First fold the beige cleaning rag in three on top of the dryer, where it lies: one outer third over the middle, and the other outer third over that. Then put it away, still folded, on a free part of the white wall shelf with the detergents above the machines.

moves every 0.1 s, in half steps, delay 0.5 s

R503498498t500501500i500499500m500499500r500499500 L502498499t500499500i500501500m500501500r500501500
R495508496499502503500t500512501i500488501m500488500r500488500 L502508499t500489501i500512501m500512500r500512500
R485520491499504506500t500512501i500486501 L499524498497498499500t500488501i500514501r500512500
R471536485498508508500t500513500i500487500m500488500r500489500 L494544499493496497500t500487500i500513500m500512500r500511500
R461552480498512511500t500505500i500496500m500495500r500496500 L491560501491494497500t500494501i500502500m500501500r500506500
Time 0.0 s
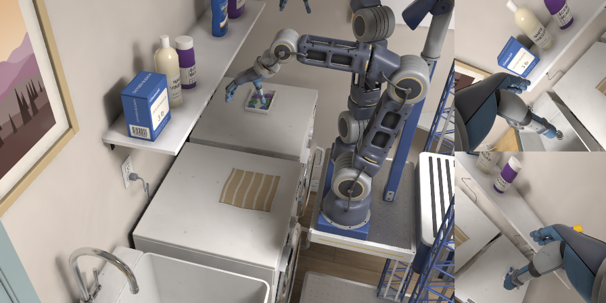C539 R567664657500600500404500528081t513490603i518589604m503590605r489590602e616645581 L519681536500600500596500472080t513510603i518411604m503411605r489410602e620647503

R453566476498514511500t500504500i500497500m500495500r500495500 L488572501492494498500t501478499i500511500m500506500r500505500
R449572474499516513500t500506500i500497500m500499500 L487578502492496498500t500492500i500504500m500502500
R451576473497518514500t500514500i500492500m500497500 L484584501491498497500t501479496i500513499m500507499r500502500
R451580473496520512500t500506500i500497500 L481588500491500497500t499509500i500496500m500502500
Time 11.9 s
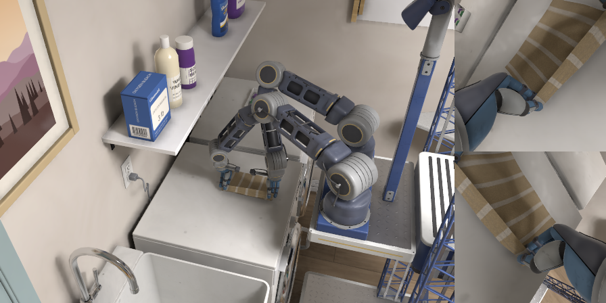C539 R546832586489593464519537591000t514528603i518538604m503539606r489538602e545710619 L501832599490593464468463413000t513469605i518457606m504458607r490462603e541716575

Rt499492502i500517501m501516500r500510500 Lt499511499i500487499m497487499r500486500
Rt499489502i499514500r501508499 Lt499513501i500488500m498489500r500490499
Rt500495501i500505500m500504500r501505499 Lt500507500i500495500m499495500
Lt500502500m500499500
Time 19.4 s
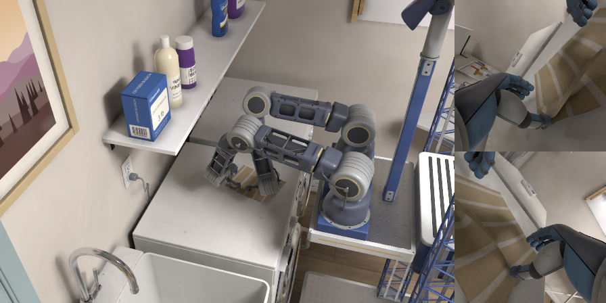C539 R548833601508596527520472594053t513506605i518572606m503572605r489572602e531721591 L508834613508596527467528410053t513493604i518428605m503428605r489428602e520725550

L498504482506500498500
L499500491504500499500
hold
hold
hold
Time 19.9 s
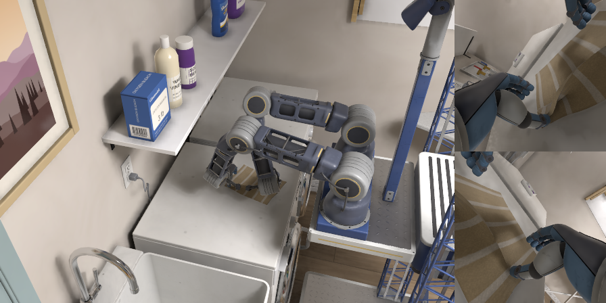C539 R548833601508596527520472594053t513506605i518572606m503572605r489572602e531721591 L507833610509595530468531411053t513493604i518428605m503428605r489428602e518725546

hold
R497494509494496502500 L502496496499496498500
R494488520489490502500 L503494493499492496500
R491484530485484503500 L504490492498486494500
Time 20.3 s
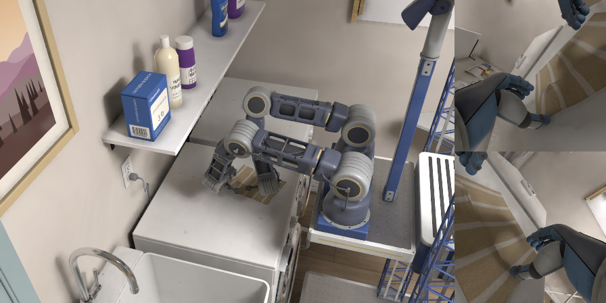C539 R548833601508596527520472594053t513506605i518572606m503572605r489572602e531721591 L506833609509594533468534412053t513493604i518428605m503428605r489428602e517726544

R489482534482480502500 L506486491498482494500
R486478540479478502500 L509484489500478493500e491484472
R484478542478474500500 L508486487499476491500e491484468
R483480540478472500500 L511488491499474491500
R482482538478472500500 L512488492499474491500
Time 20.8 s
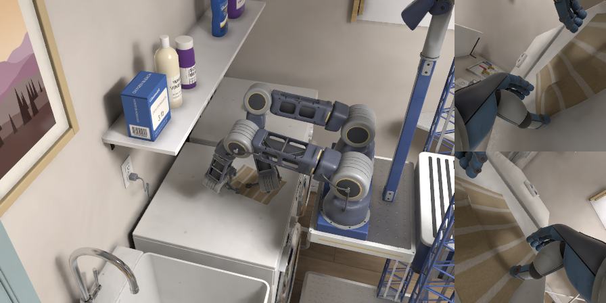C539 R546832605505598520514479597053t513506605i518572606m503572605r489572602e533716596 L507832607510594532474534409053t513493604i518428605m503428605r489428602e517724543

R483484535480470499500e543460551 L512490492497474492500
R483484533482470498500e541466545 L513492494498474494500
R482486531483470497500e536470533 L514492493500474493500
R481488529486470497500e533474531 L516492495500472493500
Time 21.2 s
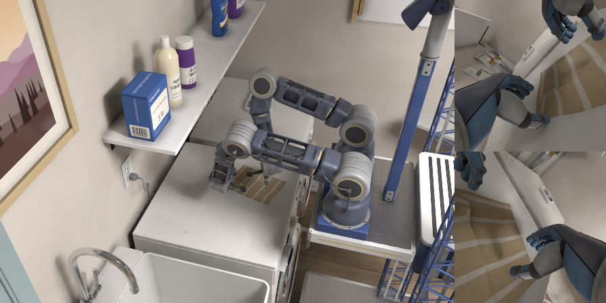C539 R543828612502600507497493600053t513506605i518572606m503572605r489572602e541705607 L508830605510594533491534406053t513493604i518428605m503428605r489428602e515721537

R482490527486468497500 L518494495499472496500
R483492525486466497500 L519496497499472496500
R484492523488466496500 L518496498500472493500
R484494520489468495500 L519496500498472494500
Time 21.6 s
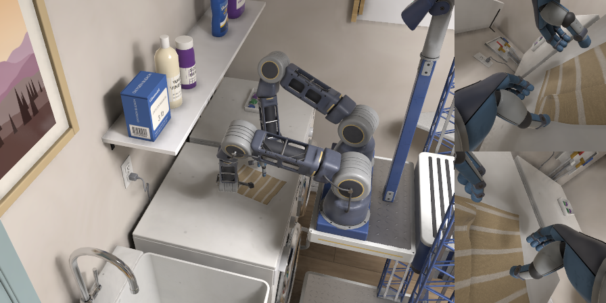C539 R539825620504600493475508596053t513506605i518572606m503572605r489572602e549696617 L510828604508594534512533406053t513493604i518428605m503428605r489428602e514718534

R483494518491468497500 L521496498499470496500
R485496517492468498500 L521498498499470496500
R486498514493466497500 L521500498499470496500
R486498512495466496500 L523498502498470497500
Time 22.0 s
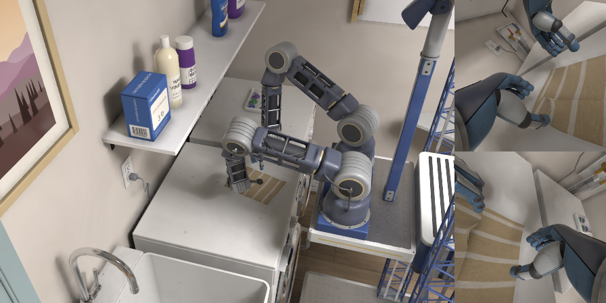C539 R535823625510598484452519586053t513506605i518572606m503572605r489572602e556692622 L514827603505593535533532411053t513493604i518428605m503428605r489428602e516716537

R486498512495466496500 L524498501498470497500
R488500510495466496500 L524500501498470497500
R488502508496464498500 L524502501498470497500
R487502506497464499500 L526500502498468497500
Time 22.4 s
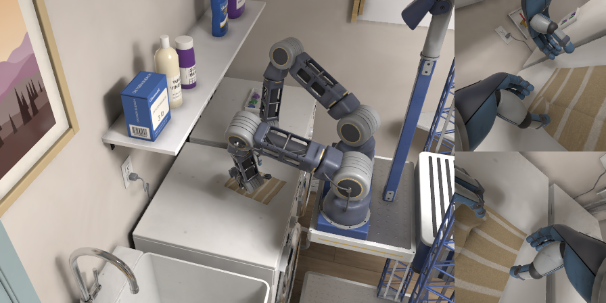C539 R531822630518596481431526567053t513506605i518572606m503572605r489572602e559691625 L518827603501594535556529422053t513493604i518428605m503428605r489428602e518715543

R487502506497466499500 L527500501498468497500
R488502503498466501500 L526500502498470497500
R489502502498466501500 L526502502498468497500
R489502502498464501500 L528502503498466497500
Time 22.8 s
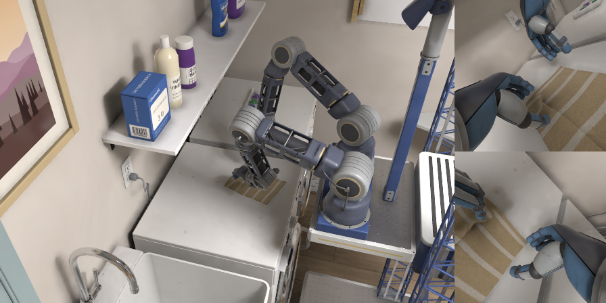C539 R528823632526595484416531545053t513506605i518572606m503572605r489572602e561692628 L523827604495594533573526437053t513493604i518428605m503428605r489428602e522715550

R491504501499464503500 L528502503496468498500
R493506500499466503500 L527500504496468498500
R493504500499466503500 L527502504497466495500
R494504499499466506500 L528502503497466495500
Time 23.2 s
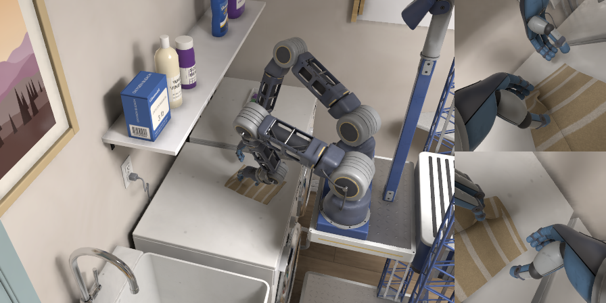C539 R525823634529595489408531524053t513506605i518572606m503572605r489572602e563695633 L528828604491595530585523453053t513493604i518428605m503428605r489428602e526717557

R494506499499466506500 L528502503495466496500e514520522
R496506498499466506500 L528502503495466496500
R496506498499466506500 L528502503496466493500
R496504498498466508500 L529500505496464493500
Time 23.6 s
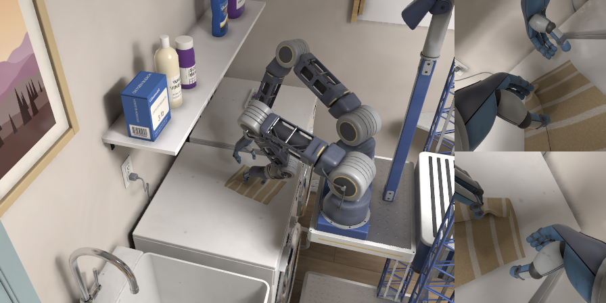C539 R523825634530595498405530495053t513506605i518572606m503572605r489572602e567699638 L534829605486596524596519479053t513493604i518428605m503428605r489428602e530720564

R497506495497468509500 L528502503496464493500
R498506497496470508500 L528502503496466493500
R498506497497470507500 L526502502496466493500
R499506496496470508500 L526502502496466493500e506524508
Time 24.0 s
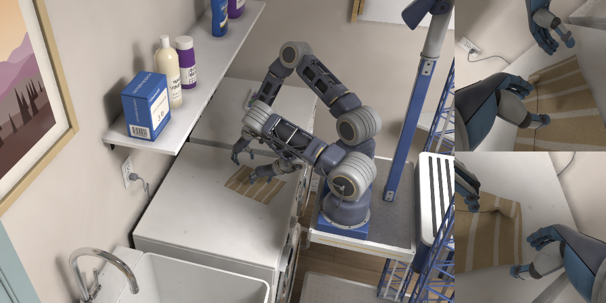C539 R521826634526596503407526473053t513506605i518572606m503572605r489572602e571704644 L539829605484597518599516501053t513493604i518428605m503428605r489428602e533724569

R499504496497470509500 L527502501496466493500
R501504497497472509500 L526502502497466492500
R501504497494472509500 L526500502497468492500
R502504496494472509500 L524500501496468491500
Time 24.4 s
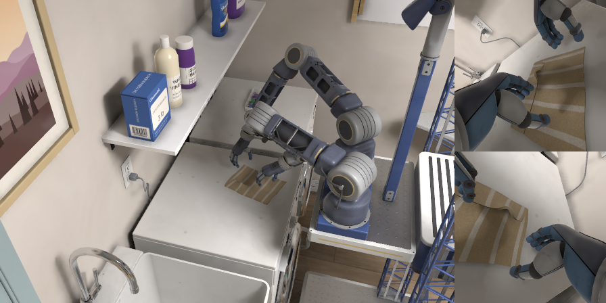C539 R520828634519598507416520450053t513506605i518572606m503572605r489572602e577711650 L545830606486598510596511527053t513493604i518428605m503428605r489428602e536728573

R502504496494474509500 L523502502498468489500
R501504494491474508500 L523502502499468491500
R502504496493476507500e510536508 L522502500499470491500
R503504498494480506500 L519500500499472491500
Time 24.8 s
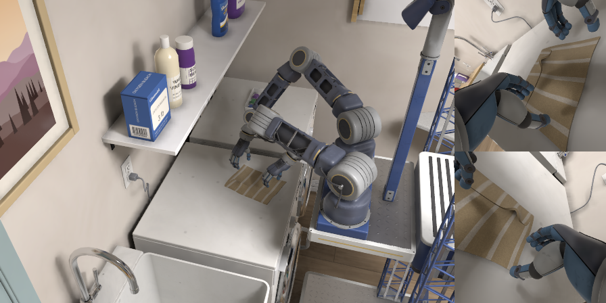C539 R519830634510599507430512430053t513506605i518572606m503572605r489572602e584719655 L551831607490599504584507554053t513493604i518428605m503428605r489428602e538732575

R502502496494484506500 L513500498498478494500
R501500497496490505500 L511500498499486496500
L506498498
R502498499500498500500 L502498499500498500500
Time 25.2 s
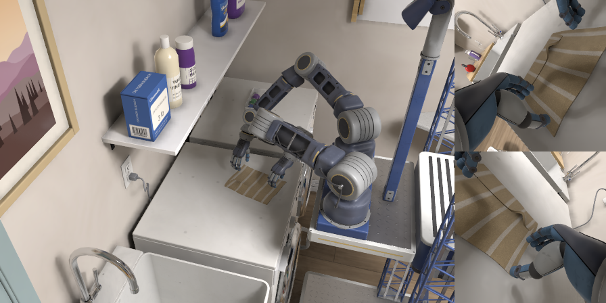C539 R519831633504600503443504418053t513506605i518572606m503572605r489572602e588728658 L556832607496600500571503570053t513493604i518428605m503428605r489428602e538736575

hold
hold
hold
hold
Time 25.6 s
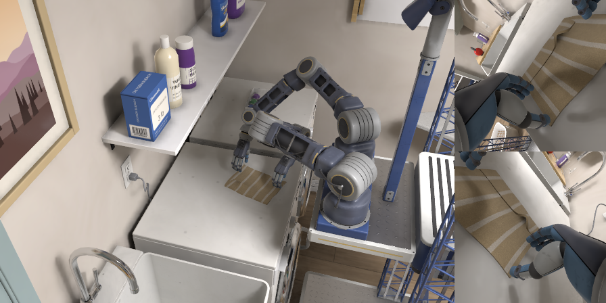C539 R519832633500600500452500412053t513506605i518572606m503572605r489572602e590731659 L559832607501600499560500580053t513493604i518428605m503428605r489428602e538738575

R502498496
hold
R501498497
hold
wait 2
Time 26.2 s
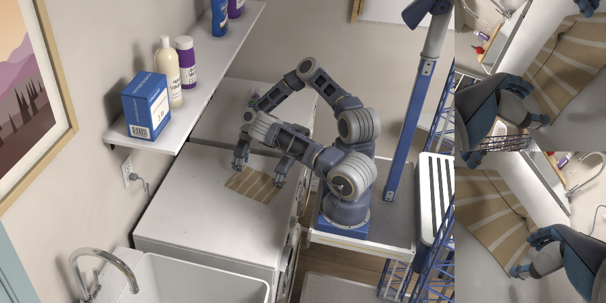C539 R519832633500600500452500412053t513506605i518572606m503572605r489572602e590731659 L559832607501600499560500580053t513493604i518428605m503428605r489428602e538738575

R505492482505500497500
R507486464512500492500
R509482451515500490500
R508482447517500489500
R510482446518500488500
R510486446521500488500
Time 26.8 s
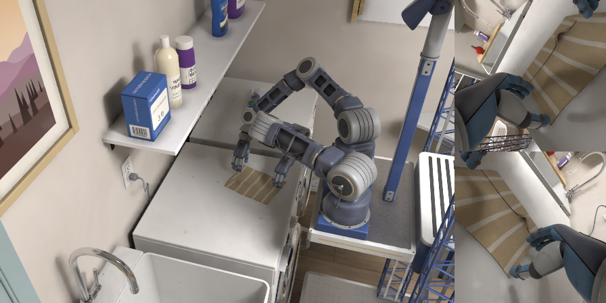C539 R520831630502600502452503412053t513506605i518572606m503572605r489572602e588729658 L559832607501600499560500580053t513493604i518428605m503428605r489428602e538738575

R508498454518500491500
R506510465512500492500
R505518482
R506522494
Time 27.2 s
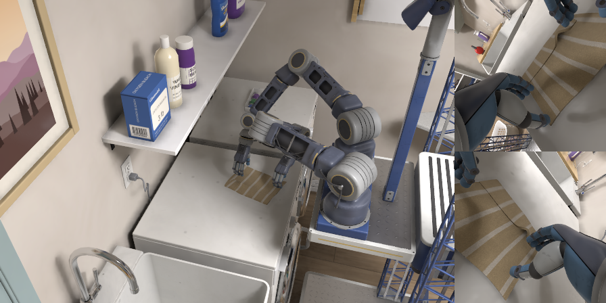C539 R521828621509599514453517413053t513506605i518572606m503572605r489572602e576715650 L559832608501600499560500580053t513493604i518428605m503428605r489428602e538738575

R506524501
R502520503
hold
R502498499
